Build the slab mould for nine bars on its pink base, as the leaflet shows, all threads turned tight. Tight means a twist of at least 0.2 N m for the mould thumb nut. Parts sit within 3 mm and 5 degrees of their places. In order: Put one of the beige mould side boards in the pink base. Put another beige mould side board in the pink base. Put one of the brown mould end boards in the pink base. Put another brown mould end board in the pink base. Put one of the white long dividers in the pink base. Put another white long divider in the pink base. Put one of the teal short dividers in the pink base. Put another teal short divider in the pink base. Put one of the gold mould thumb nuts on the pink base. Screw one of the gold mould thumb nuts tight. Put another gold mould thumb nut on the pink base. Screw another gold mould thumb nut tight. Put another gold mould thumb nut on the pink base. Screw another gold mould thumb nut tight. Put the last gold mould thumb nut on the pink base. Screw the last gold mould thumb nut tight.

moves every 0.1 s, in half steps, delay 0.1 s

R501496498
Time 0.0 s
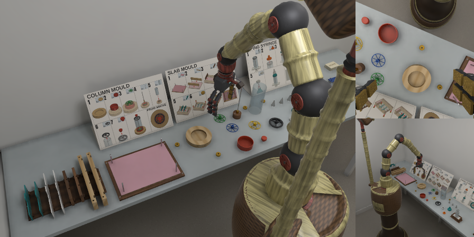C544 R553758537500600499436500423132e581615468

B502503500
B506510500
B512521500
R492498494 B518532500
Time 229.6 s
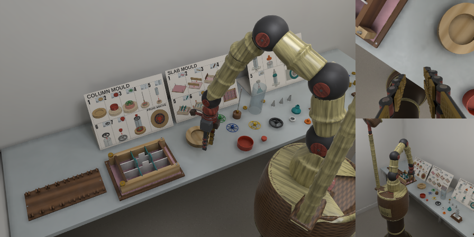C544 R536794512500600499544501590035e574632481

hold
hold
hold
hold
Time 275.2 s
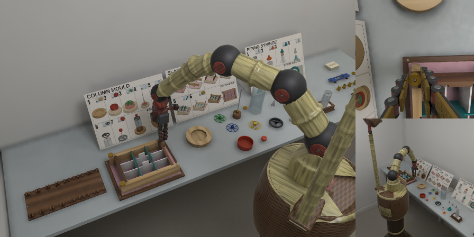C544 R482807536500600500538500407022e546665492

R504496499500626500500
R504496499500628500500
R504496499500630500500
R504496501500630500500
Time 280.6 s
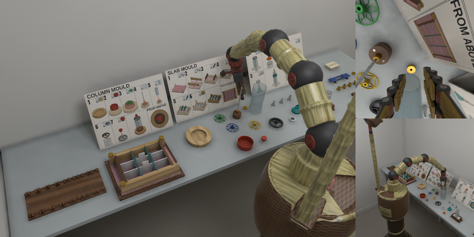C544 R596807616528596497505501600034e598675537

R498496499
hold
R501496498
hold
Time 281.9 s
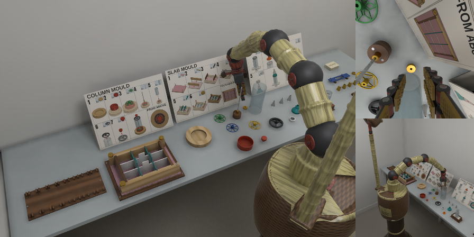C544 R596807616528596498505501600035e599675537

R519540483
R518544488
R516544490
R513538495
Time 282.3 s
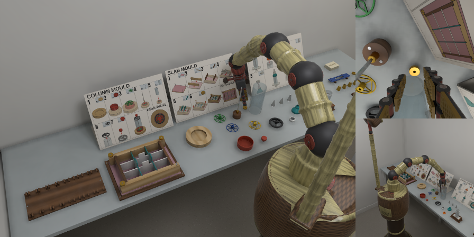C544 R599816613528596498505501600034e600679538

R510528498
R505514497
R503504495
hold
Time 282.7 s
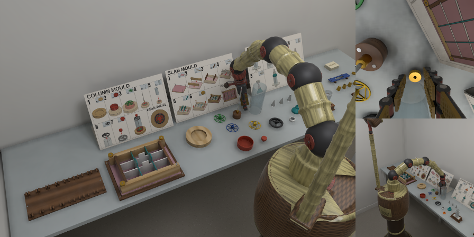C544 R601824613528596497505501600034e601684540

hold
hold
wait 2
R498496499
hold
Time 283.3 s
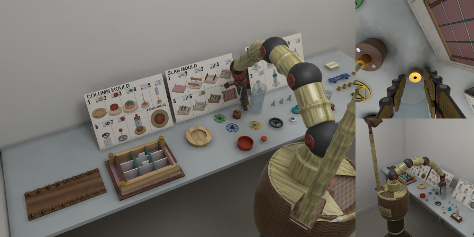C544 R602824613528596498505501600035e601684540

hold
hold
R501496496500500500465
hold
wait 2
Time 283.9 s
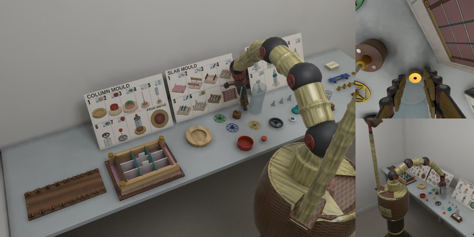C544 R601824613528596498505501600034e600685540

hold
hold
hold
hold
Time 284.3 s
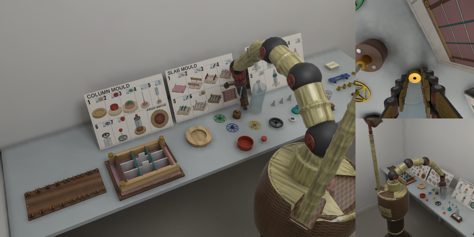C544 R601824613528596498505501600023e600685540

hold
hold
R500492498
R494474499
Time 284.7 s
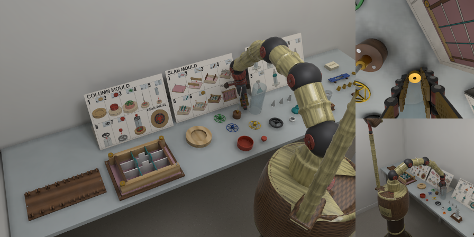C544 R601824613528596498505501600023e600685540

R486448501
R474414502
R465396500
R442390497
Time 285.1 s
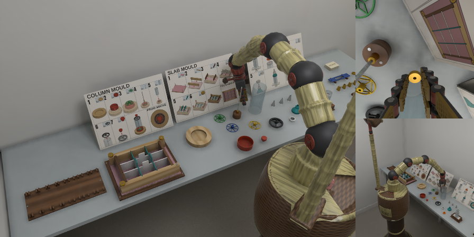C544 R598813614528596498505500600023e599679538

R417406489
R392436476
R380468460498494500500
R386488445490474502500
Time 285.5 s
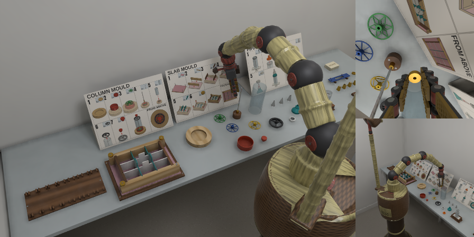C544 R577797610529596498504501600023e589668531

R402492433482452504500
R428492431477434505500
R445494433475424508500
R456494436473418508500
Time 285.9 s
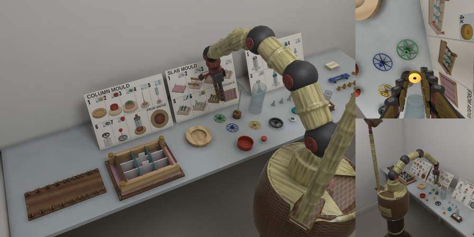C544 R562796599527596497470512595023e582665527

R462496435471418509500
R462496433473418508500
R464496433474418510500
R464496433476418510500
